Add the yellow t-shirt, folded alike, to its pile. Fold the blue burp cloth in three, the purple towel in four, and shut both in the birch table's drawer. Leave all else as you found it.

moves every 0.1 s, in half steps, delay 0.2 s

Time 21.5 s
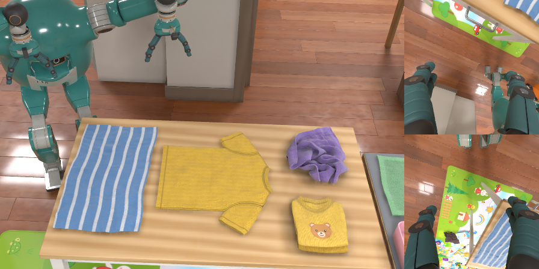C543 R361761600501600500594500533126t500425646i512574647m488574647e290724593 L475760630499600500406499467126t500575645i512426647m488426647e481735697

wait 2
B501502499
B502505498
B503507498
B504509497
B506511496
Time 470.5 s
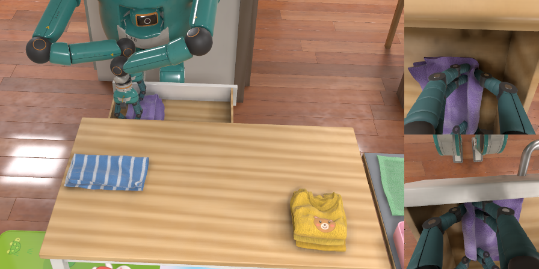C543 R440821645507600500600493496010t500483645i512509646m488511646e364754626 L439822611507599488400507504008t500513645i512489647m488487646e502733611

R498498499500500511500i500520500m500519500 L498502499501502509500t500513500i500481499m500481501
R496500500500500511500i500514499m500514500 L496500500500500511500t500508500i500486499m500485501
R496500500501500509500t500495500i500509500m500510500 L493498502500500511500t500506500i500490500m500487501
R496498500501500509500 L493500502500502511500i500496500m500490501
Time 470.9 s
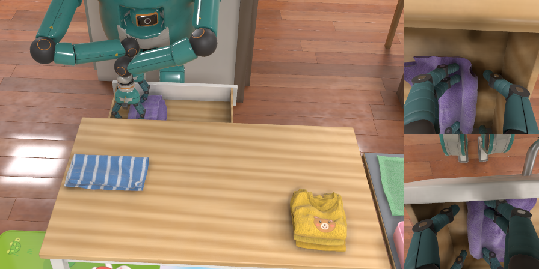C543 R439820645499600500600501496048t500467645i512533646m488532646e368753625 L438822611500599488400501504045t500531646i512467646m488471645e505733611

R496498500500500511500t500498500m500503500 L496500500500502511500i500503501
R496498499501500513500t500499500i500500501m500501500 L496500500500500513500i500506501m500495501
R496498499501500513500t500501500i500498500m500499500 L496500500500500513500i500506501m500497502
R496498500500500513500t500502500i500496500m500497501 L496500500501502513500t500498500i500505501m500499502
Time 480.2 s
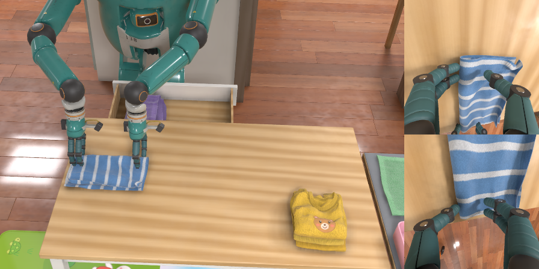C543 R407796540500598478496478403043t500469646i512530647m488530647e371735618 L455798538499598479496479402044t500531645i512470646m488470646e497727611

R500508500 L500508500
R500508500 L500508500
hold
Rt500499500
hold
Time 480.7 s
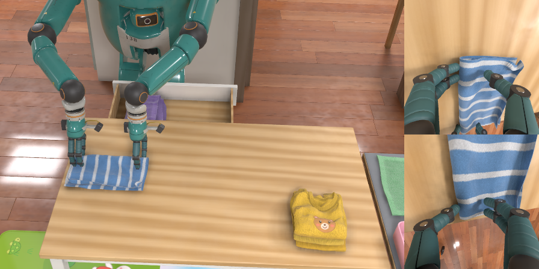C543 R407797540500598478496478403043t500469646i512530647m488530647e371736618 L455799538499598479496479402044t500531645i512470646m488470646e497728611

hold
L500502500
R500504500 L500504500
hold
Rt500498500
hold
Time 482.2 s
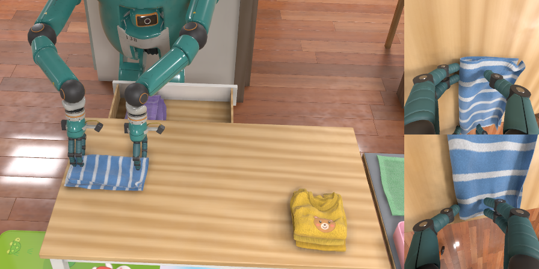C543 R407797540500598478496478403043t500469645i512530647m488530647e371736618 L455800538499598479496479402044t500531645i512471646m488470646e497728611

R500506500508500501500t500497501 L498504495509500499500i500499501
R500506500506500500500 L498504499509500499500
R500504500504500500500 L499504502506500500500
L499504502i500499500
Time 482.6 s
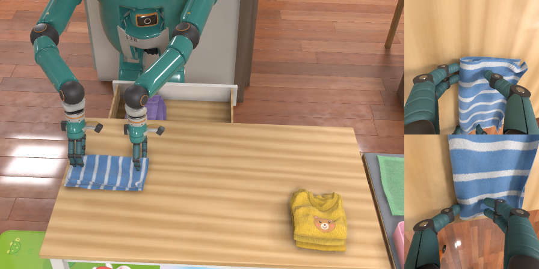C543 R407797540499598482496482402043t500470645i512530647m488530647e374735618 L455800538499599485496485401044t500531645i512470646m488470646e489730612

hold
hold
R501506498t500503501i500495500m500495500 L499504497498500499500t500496500i500504500m500504500
R500506496502500501500t500505500i500494500m500494500 L500504496496500499500i500505500m500505500
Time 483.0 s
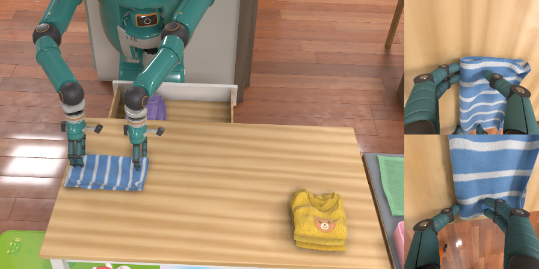C543 R407798540500599484496484401043t500469646i512530647m488530647e375735617 L455800538499599488496487401043t500531645i512471647m488471647e482731615

R500506494 L500504494496500500500t500495500
R499506491t500506500i500494500m500494500 L501504492496500500500t500496500i500505500m500505500
R501506492498500499500t500506500i500494500m500494500 L501504492496500500500t500496500i500505500m500505500
R500504494496500499500t500506500i500494500m500494500 L499502491494500500500t500496500i500505500m500505500
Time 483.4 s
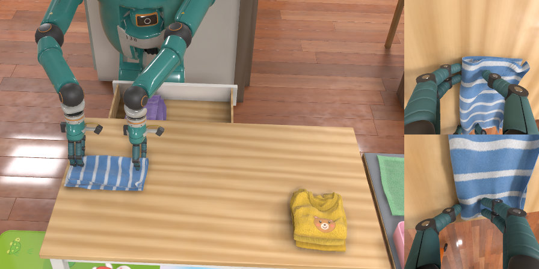C543 R407798540499599485496485401035t500473646i512525647m488525647e378735617 L455800538499599485496485401035t500527645i512475646m488475647e485731614

R498504493494500500500t500506500i500494500m500494500 L501502492494500500500t500496500i500505500m500505500
R498504493491500501500t500506500i500494500m500494500 L501502492494500500500t500496500i500505500m500505500
R500504494491500501500t500505500i500494500m500494500 L501502492492500499500t500496500i500505500m500504500
R500504494491500501500t500505500i500494500m500494500 L498502493491500501500t500496500i500505500m500504500
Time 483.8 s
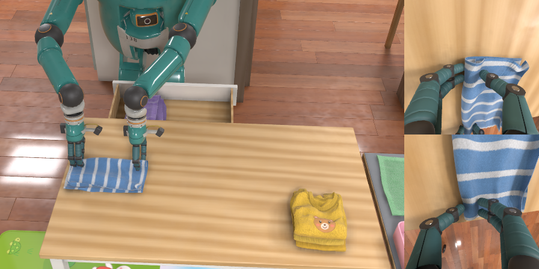C543 R407798538500598482496482402021t500480646i512518647m488518647e377735617 L455800536499598482496482402025t500522645i512481646m488480646e488730613

R500504496491502501500t500505500i500494500m500494500 L500502494491500501500t500496500i500505500m500504500
R500504496489500500500t500505500i500494500m500494500 L500502494491500501500t500496500i500505500m500504500
R500504496490500498500t500505500i500494500m500494500 L500502496493500502500t500496500i500505500m500504500
R500504496492500499500t500505500i500494499m500494499 L500502496494500500500t500496500i500505500m500504500
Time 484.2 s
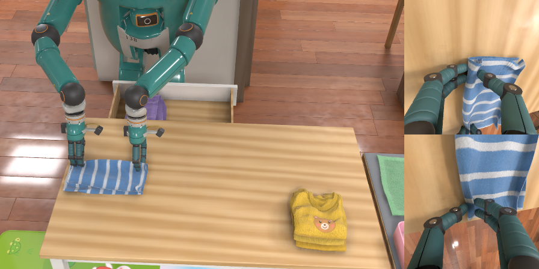C543 R407798537499597475496475403008t500486645i512512647m488512647e374736618 L455800535499597475495475403015t500518645i512486646m488485646e494729611

R500504496491500501500t500505500i500494499m500493499 L501502496494500500500t500495500i500505500m500504500
R499504497493500502500t500505500i500494499m500493499 L501502498494500500500t500495500i500505500m500504500
R499504497496500500500t500500499i500494499 L501502498496500500500t500499499i500506499m500505500
R499504497496500499500t500500499i500493499m500492499 L501502496496500500500t500499499i500502499m500505500
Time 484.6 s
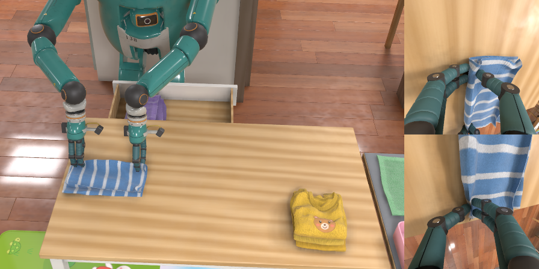C543 R407798536499595468496468405001t500490646i512507647m488508648e370737619 L455800534498595470496470405010t500516646i512489647m488488647e498729611

R498504499t500507497i500494497m500493497 Lm500505500
Rt500513495i500491495m500490495 Lm500506500
Rt500517493i500489494m500488493
R498504499499500502500 Lm500506499
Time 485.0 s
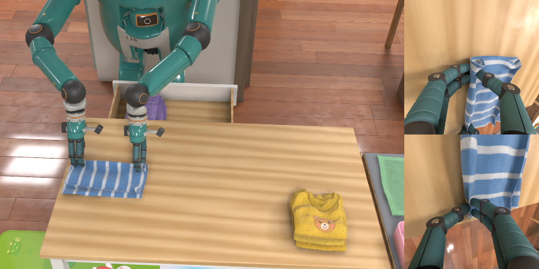C543 R407798536499594466496466406000t500488646i512505648m488506648e369737619 L455800534498595468496468405009t500517646i512489647m488492647e500728610

Rt500516493 Lt500496499i500503499m500503499
Lt500491497i500507498m500507497
Lt500486495i500511496m500510495
R500500500 L500498500498500499500t500485493i500512495m500511494
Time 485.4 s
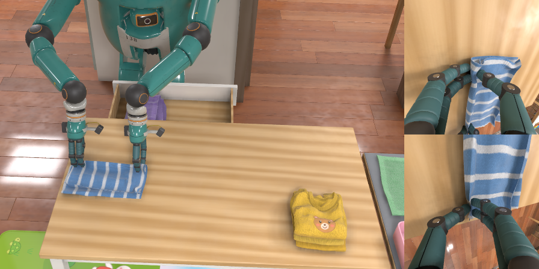C543 R407798536499594466496466406000t500489646i512506647m488507648e369737619 L455800534498595468496468405008t500517646i512489647m488495647e500728610

R500494504498500499500 L501490503494500500500t500486494
R501486509496500500500 L504482508494500500500t500488495
R500482511496500500500e479486505 L504480512494500500500
R503484514496500500500 L508480514496498500500m500510496
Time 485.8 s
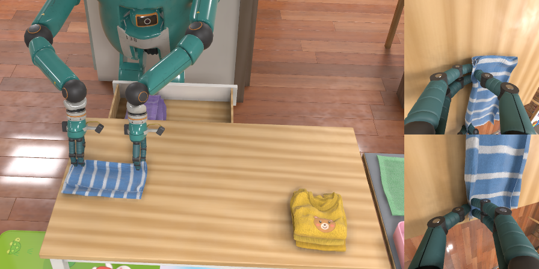C543 R407797536499594465496465407000t500489646i512506647m488507648e368737620 L455799534498594465495465406001t500513645i512494645m488496646e502727610

R511484515 L515482516497498501500
R521486519 L525484518e542472501
R533482521 L535482522498500499500
R542482524498500499500 L544482525
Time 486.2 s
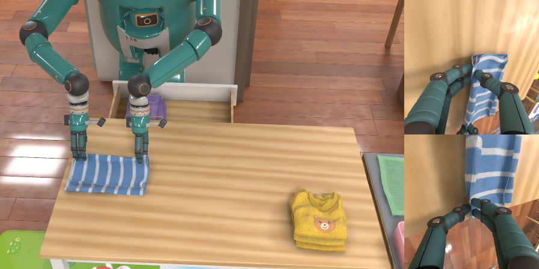C543 R409793539499593462496462408000t500489646i512506647m488507648e364735621 L457795537498593462496462407001t500513645i512494645m488496646e509723610

R550482527 L554484527
R555484529 L558486528500500500500
R561488531 L563486530
R561490531 L563488532
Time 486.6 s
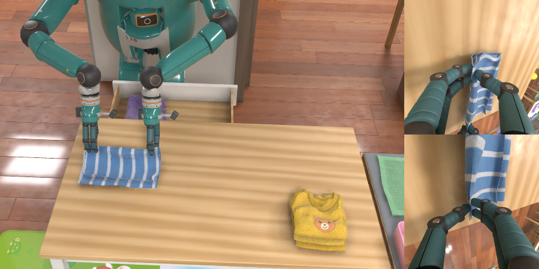C543 R419789545499592461496461408000t500489646i512506647m488507648e365734620 L467791543499592461496461408001t500513645i512494645m488496646e521717611

R560492533e529492492 L563494532
R559496535 L562498534
R561498538 L561498536
R562502540 L564500539
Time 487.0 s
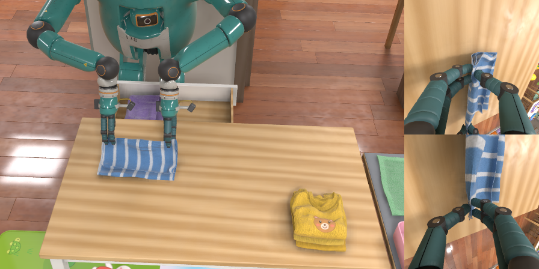C543 R432787552499592461496461408000t500489646i512506647m488507648e371733618 L480789550498592461496461408001t500513645i512494645m488496646e536713615

R566500540 L570502541
R571500544 L574504543
R570500546 L573502545
R568502547e550498497 L570502546502500501500e559484548
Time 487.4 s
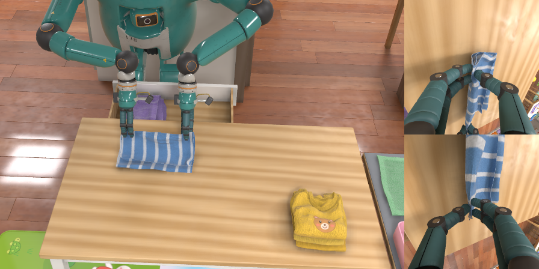C543 R447787561499592461496461408000t500489646i512506647m488507648e379734617 L495789559498592461496461408001t500513645i512494645m488496646e551711622

R563502547502500501500e548496499 L565502548
R556502549 L559502548
R546502547 L549504546503500499500
R535500543502500501500 L538502542503500499500
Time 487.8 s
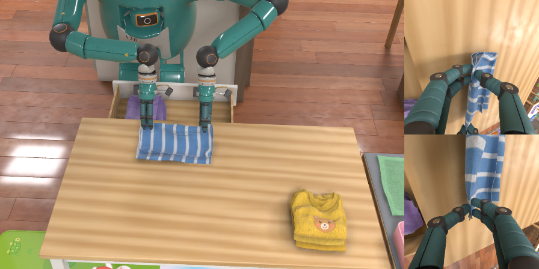C543 R461787571498592462496462408000t500489646i512506647m488507648e390734616 L509789569498592462496461408001t500513645i512494645m488496646e564708633

R525504541503500499500 L529504541
R521506542503500499500 L523506541
R519508541 L519508541503500499500
R515510540502500501500 L518510539504500500500
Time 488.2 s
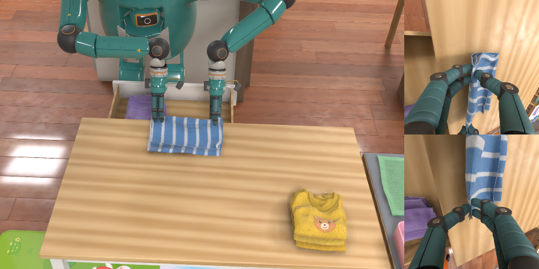C543 R469788581499593463496463407000t500490646i512506647m488507648e396736616 L517790579498593463496463407001t500513645i512494645m488496646e572707642

R512512541504500501500 L516512538
R511514540504500500500e508506501 L513514539
R507516539 L509514538502498501500
R503512531502500501500 L506514530504498500500
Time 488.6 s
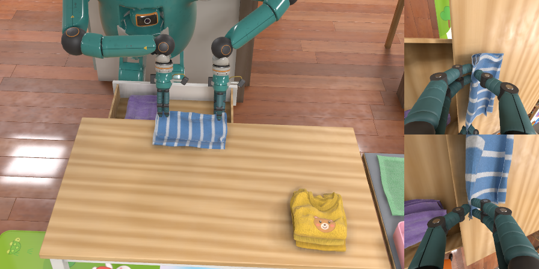C543 R473790590499594465496465407000t500490646i512506647m488507648e399738617 L521792588498593464495464407001t500513645i512494645m488496646e576706649

R500508517 L503508516
hold
hold
hold
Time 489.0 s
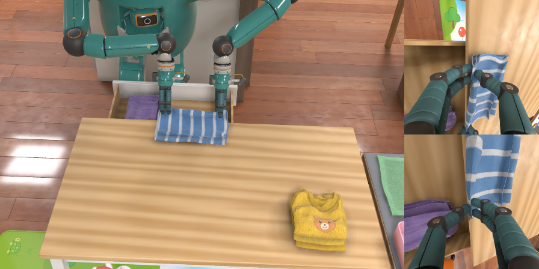C543 R474792595499594465496465406000t500490646i512506647m488507648e400739617 L522794593499594466496466406001t500513645i512494645m488496646e578707652

R501508515 L502508511e499494502
R502516529502500501500 L503516527
R502520535 L505520532500500500500
R503522533503500499500 L505522532
R503522533 L504522529502500501500
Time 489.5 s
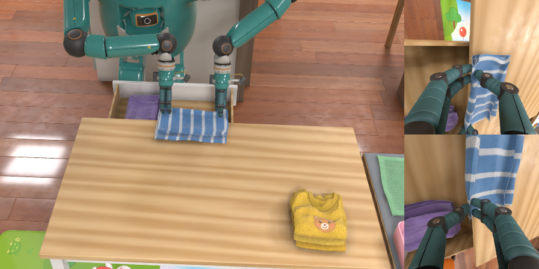C543 R474794598499594466496466406000t500489646i512506647m488507648e400741618 L522796596499594466496466406001t500513645i512494645m488496646e578706653

R501524530502500501500 L504524529
R501524530504500501500 L504524529503500499500
R502526529504500500500 L505526527504500500500
R501526526504500500500 L503528525504500500500
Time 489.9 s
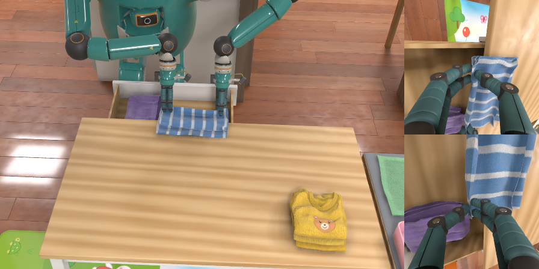C543 R475799606499594467496467406000t500489646i512506647m488507648e401745619 L523801603498594467496467406001t500513645i512494645m488496646e580708655

R501528526504500500500 L503530525504500500500
R501528526506500500500 L503528525504500500500
R501528526506500500500 L503528525504500500500
R501526526504500500500 L503526525504500500500
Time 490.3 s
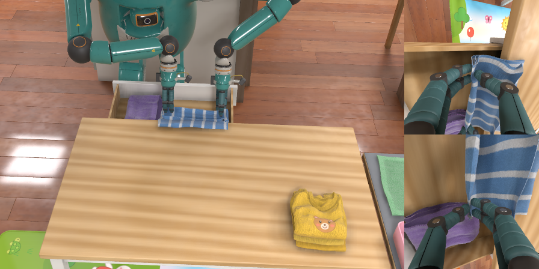C543 R475805612499595470496470405000t500489646i512506647m488507648e402749621 L524806610498595470496470405001t500513645i512494645m488496646e580710655

R501524526504500500500e503512503 L504526523506498500500
R501524526506500500500e505510504 L504526523506498500500
R501524526 L503524525504500500500
R502522524504500500500 L502520522504500500500
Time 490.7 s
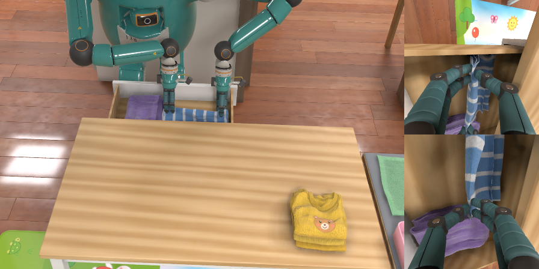C543 R476811618499596474496474404000t500489646i512506647m488507648e402753622 L524812616498597474496474404001t500513645i512494645m488496647e581712655

R500520523506500500500 L502520522504500500500
R500516522 L503518520504500500500
R500516522504500500500 L503516520504500500500e498502495
R500514522504498500500 L504514518
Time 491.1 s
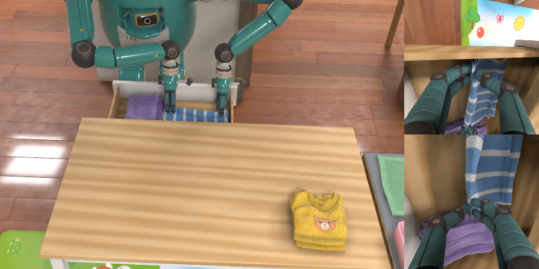C543 R476815623499597477495477403000t500489646i512506647m488507648e403756624 L525817621498597477496477403001t500513645i512494645m488496647e581714655

R499514521504498500500 L502514518503500499500
R499512519504500501500 L502514518505500498500
R499512519504500501500 L503512516
R500510517504500500500 L503510516504498500500
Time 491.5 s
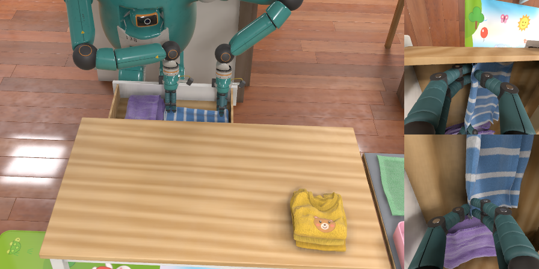C543 R477818628500598480496480402000t500489646i512506647m488507648e404759625 L525820626499598480496480402001t500513645i512494645m488496647e581715655

R500510517504500500500 L503510516
R500508517504500500500 L503510516504500500500
R500506517504500501500 L503508514
L502504507
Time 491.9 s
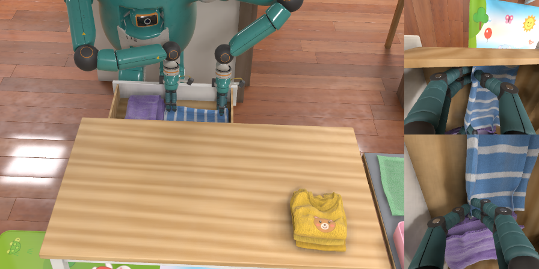C543 R477821632500598482496483402000t500489646i512506647m488507648e404761626 L525822630499599483496483402001t500513645i512494645m488496647e581716655

R499502504502500501500
hold
hold
hold
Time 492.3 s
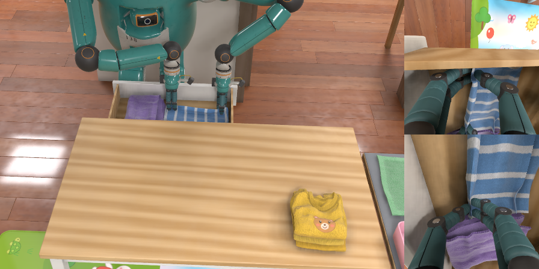C543 R477821634499599484496484401000t500489646i512506647m488507648e405762627 L525823632499599484496484401001t500513645i512494645m488496647e581717655

R498500499504500500500t500513494i500490495m500490495 L502502501504500500500t500490496i500505498m500508496
R497500501506500500500t500501498i500502498m500502498 L502502501507500498500t500500499i500495500m500496499
R497500501509500499500t500486499i500517499m500517499 L500500500509500499500t500513500i500481501m500481500
R499500502509500499500t500479500i500523499m500523499 L500500500509500499500t500518501i500476501m500475500
R501500503509500499500t500478500i500522500m500522500 L499500502509500499500t500518501m500477500
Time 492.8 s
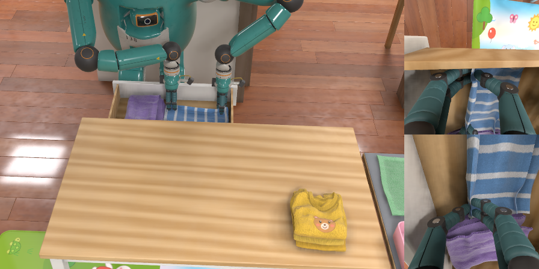C543 R477821634500599487496487401000t500490646i512507647m488507647e404762627 L525823632499599487496487401002t500513645i512494646m488495646e581716655

R501500503511500500500t500488500i500513500m500513500 L499500502509500499500t500510500m500487500
R499500502511500500500t500496500i500505500m500505500 L499500502511500500500t500504500
R501500503509500499500e499494497 L499500502511500500500
R501498503511500500500 L501500503511500500500
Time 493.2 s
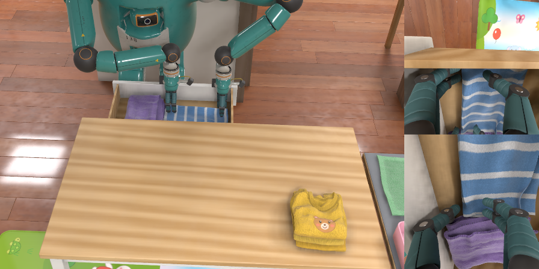C543 R477822635500600494495494400043t500469645i512529646m488529647e403763627 L526823633500600494496494400042t500531645i512471647m488471646e580716654

R501498503513500500500t500501500 L500500504511500500500
R501498503513500499500 L500500504513500499500
R500496504513500499500 L500496504515500499500
R500496504513500500500 L499494504513500500500
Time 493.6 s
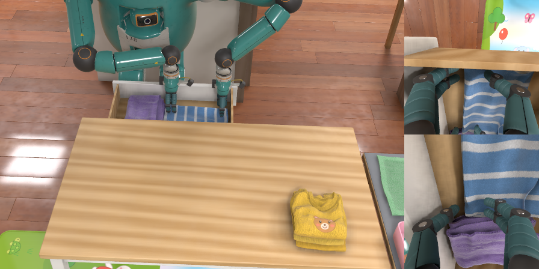C543 R477821636500600502495502400044t500468645i512530646m488530647e403762627 L526823634500600502496502400045t500532645i512470647m488470646e579716652

R500494504513500500500 L499494502511500500500
R501494503511500500500 L501494503511500500500
R500494500506500500500 L499494502509500499500
R500490500504500500500 L499490502
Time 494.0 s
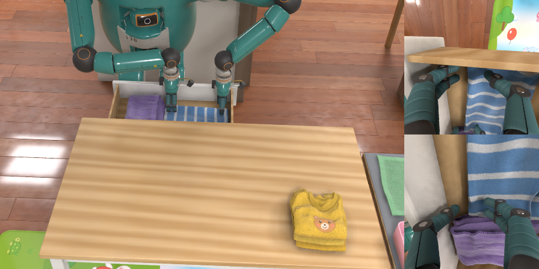C543 R478820637501599512496512401044t500469645i512530646m488530647e402763627 L526822635500599512496512401045t500532645i512470647m488470646e578715650

R500486500 L500486500503500499500
R500480500 L500480500502500501500e497484501
R500476500502500501500 L500476500502500501500
R500474500 L500474500
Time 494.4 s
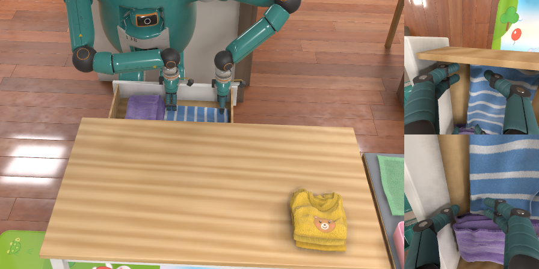C543 R477818637501599516496516401044t500469645i512530646m488530647e402763627 L526820635501599516496516401045t500532645i512470647m488470646e578714650

R500474500 L500474500
R501470498 L498470499
R499470497 L498470499
R497468497 L497468497
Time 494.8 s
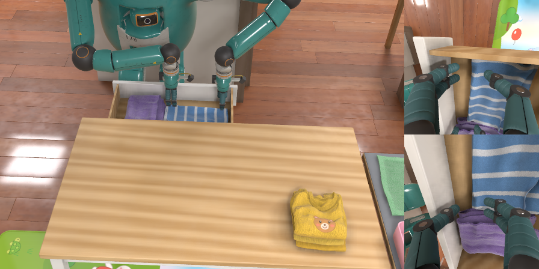C543 R478812638501599517496517402044t500469645i512530646m488530647e402760626 L526814635501599517496517402045t500532645i512470647m488470646e578711651

R498464495498500499500 L496464494
R496462492 L496462494498500499500
R496460494497500501500 L496460494
R495458492497500501500 L496458492496500500500
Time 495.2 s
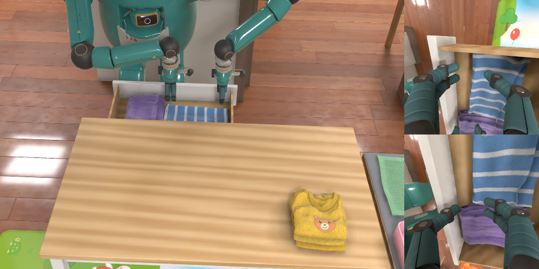C543 R477805637501599516495517401044t500469645i512530646m488530647e402757624 L525807635501599517496517402045t500532645i512470647m488470646e579708654

R495458492496500500500e497462484 L496458492
R497474497e497468486 L498474495
R499492497
L500502500500500500500
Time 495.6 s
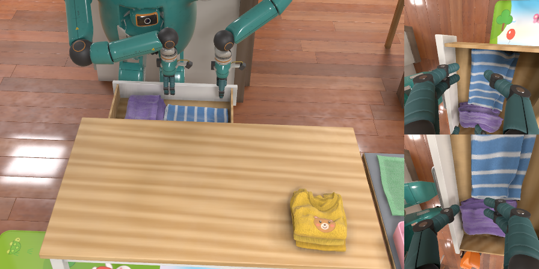C543 R476796635501599514496514401044t500469645i512530646m488530647e402751622 L524798633501599514496514401045t500532645i512470647m488470646e580704658

hold
hold
hold
Le505514504
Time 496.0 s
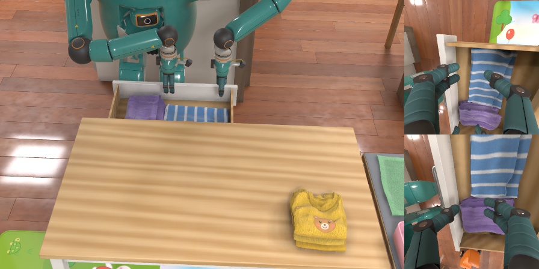C543 R476795635501599514495514401044t500469645i512530646m488530647e402750621 L524796633501599514496514401045t500532645i512470647m488470646e580704658

Le508520507
Le508520507
Le508518507
Le508518507
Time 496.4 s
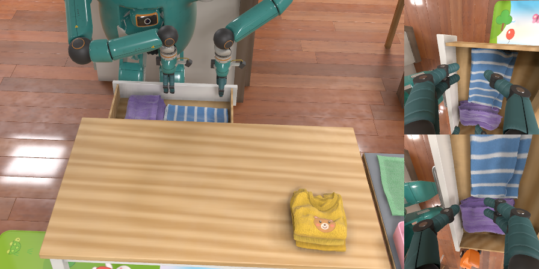C543 R476795635501599514495514401044t500469645i512530646m488530647e402750621 L524797633501599514496514401045t500532645i512470647m488470646e581706659

Le505520504
Le503520503
Le505520504
Le506522507
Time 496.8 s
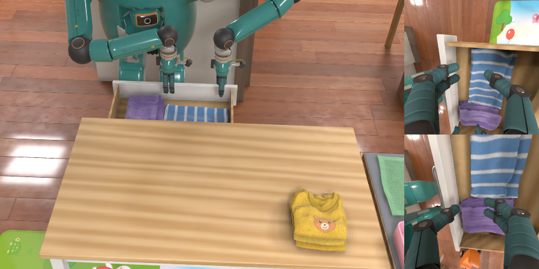C543 R476795635501599514495514401044t500469645i512530646m488530647e402750621 L524796633501599514496514401045t500532645i512470647m488470646e583711660

Le508522507
Re500506500 Le506528507
Le505526508
Le505532508
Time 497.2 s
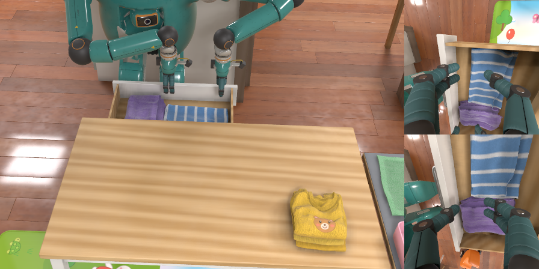C543 R476795635501599514495514401044t500469645i512530646m488530647e402750621 L524797633501599514496514401045t500532645i512470647m488470646e584715662

Le505534508
Le504536508
Le505540510
Le501548509
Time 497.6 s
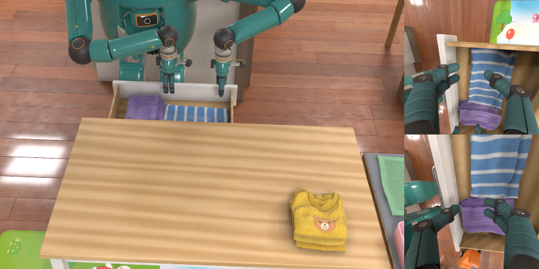C543 R476795635501599514495514401044t500469645i512530646m488530647e402750621 L524797633501599514496514401045t500532645i512470647m488470646e585722664

Le500556511
R494496498500496500500t500494500i500506500m500506500 L503500499499500504500t500499500i500501500m500501500e500544517
R476488495499490497500t500492500i500508500m500508500 L509500499496500516500t500495499i500504499m500504499e514496542
R462482492497484497500e459470485 L515500499493500525500t500499500i500501500m500501500e522450560
